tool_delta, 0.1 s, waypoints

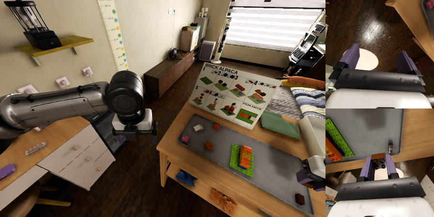R 506 453 110, 1 100 0, 84 -1 -54, 30. L -79 318 200, 0 100 0, 100 0 0, 94. Base. Camera 571, 0 69 72, 100 0 0

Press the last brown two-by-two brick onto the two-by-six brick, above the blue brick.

R500433502501500504488 L500500500 B500500500
